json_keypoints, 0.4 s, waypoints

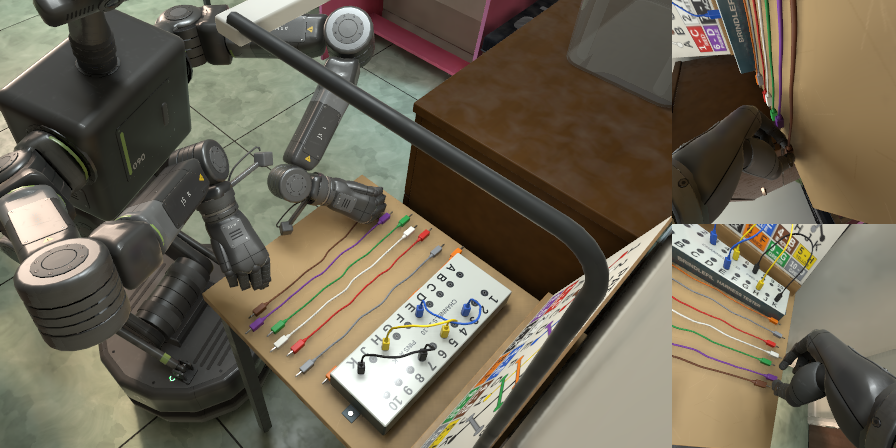R 387 -132 108, 0 0 -100, 84 -54 0, 8, tips 15 31 124, 15 64 125, 7 43 74, -10 40 66, -22 39 59. L 491 187 13, 19 82 -55, -96 27 8, 0, tips 15 -36 123, 16 -57 125, 7 -43 72, -10 -40 64, -21 -39 57. Base. Camera 714 -543 900, -24 57 -79, 92 39 0
{"right": {"points": [386.8, -131.8, 228.0, 375.3, -124.3, 108.0, 399.0, -139.3, 108.1], "thumb": [15.1, 30.6, 123.9], "index": [15.4, 63.7, 125.5], "middle": [6.7, 43.4, 73.8], "ring": [-9.8, 40.1, 66.2], "little": [-21.7, 39.1, 59.4]}, "left": {"points": [468.9, 88.6, 78.5, 481.6, 189.2, 13.5, 500.8, 183.8, 12.0], "thumb": [15.1, -36.0, 123.4], "index": [16.2, -57.5, 125.3], "middle": [6.5, -43.4, 71.9], "ring": [-10.0, -40.1, 63.6], "little": [-21.0, -39.1, 57.4]}, "base": [0.0, 0.0, 0.000]}

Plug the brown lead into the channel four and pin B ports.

{"right": {"points": [386.8, -131.6, 228.9, 375.3, -124.0, 108.9, 399.3, -139.2, 109.0], "thumb": [15.4, 31.0, 123.5], "index": [15.2, 63.8, 125.5], "middle": [6.6, 43.5, 73.9], "ring": [-9.9, 40.4, 65.7], "little": [-21.5, 39.1, 59.5]}, "left": {"points": [468.1, 102.1, 127.7, 474.5, 183.2, 38.9, 493.7, 177.9, 37.7], "thumb": [16.4, -42.3, 121.5], "index": [17.7, -49.4, 122.3], "middle": [6.6, -43.5, 67.1], "ring": [-9.9, -40.1, 58.9], "little": [-20.0, -39.1, 54.4]}}
